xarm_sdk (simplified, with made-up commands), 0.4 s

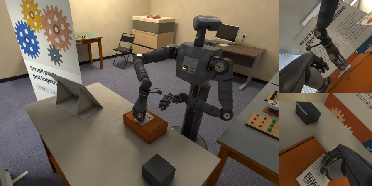R 615 49 900, -14 3 -99, 92 38 -12, 8, tips 15 37 125, 21 61 126, 4 58 126, -13 58 122, -28 60 109. L 468 69 933, 87 10 -49, -49 13 -86, 18, tips 15 -30 125, 21 -63 126, 4 -63 125, -12 -63 121, -28 -65 109. Base. Camera 1182 673 1559, -57 -66 -49, -77 63 3
right.set_servo_cartesian([614.5, 49.4, 899.7, -172.9, -4.6, 112.1])
right.set_gripper_position(67)
right.move_thumb(15.3, 36.8, 124.7)
right.move_index(20.7, 60.7, 126.0)
right.move_middle(4.1, 58.0, 125.5)
right.move_ring(-12.7, 57.5, 121.9)
right.move_little(-27.6, 59.7, 109.0)
left.set_servo_cartesian([468.3, 68.6, 932.5, -119.4, 9.2, -88.5])
left.set_gripper_position(159)
left.move_thumb(15.1, -29.9, 124.6)
left.move_index(20.9, -63.0, 125.7)
left.move_middle(4.0, -62.5, 125.1)
left.move_ring(-12.3, -63.3, 121.2)
left.move_little(-27.7, -65.1, 109.5)
base.move(0.0, 0.0, 0.0)

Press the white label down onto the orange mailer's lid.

right.set_servo_cartesian([569.2, 46.1, 891.1, -171.8, -4.8, 112.1])
right.set_gripper_position(74)
right.move_thumb(15.3, 36.6, 124.7)
right.move_index(21.2, 58.6, 125.9)
right.move_middle(4.1, 60.9, 128.0)
right.move_little(-27.7, 59.7, 109.0)
left.set_servo_cartesian([482.6, 165.0, 930.3, -133.6, 7.6, -99.3])
left.set_gripper_position(154)
left.move_thumb(14.9, -30.0, 124.5)
left.move_middle(4.0, -62.0, 125.3)
left.move_ring(-12.2, -62.5, 121.4)
left.move_little(-28.1, -65.2, 109.5)
base.move(-0.2, 0.0, 0.0)
